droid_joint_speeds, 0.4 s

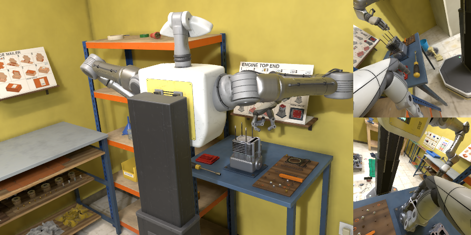R joints 69 55 -70 113 120 -75 -60, 468 -130 229, -15 -12 -98, -63 78 0, 21, tips 15 23 122, 18 72 124, 6 47 81, -11 44 71. L joints 15 101 -65 141 80 -16 -36, 311 359 116, 0 0 -100, -30 95 0, 74, tips 9 10 133, 16 -112 134, 6 -47 81, -11 -43 72. Torso joints 878. Base. Camera -934 -777 817, 73 61 -31, 62 -78 -8

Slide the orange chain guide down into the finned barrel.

[-0.17, 0.28, -0.03, 0.08, -0.04, 0.31, 0.36, 0.87, 0.004, 0.011, -0.001, 0.000, 0.000, 0.000, 0.000, 0.000, 0.000, 0.000, 0.000, 0.000, -0.02, -0.03, -0.01, -0.02, -0.05, 0.00, 0.02, 0.29, 0.000, 0.000, 0.000, 0.000, 0.000, 0.000, 0.000, 0.000, 0.000, 0.000, 0.000, 0.000, 0.013, 0.000, 0.000, 0.000]
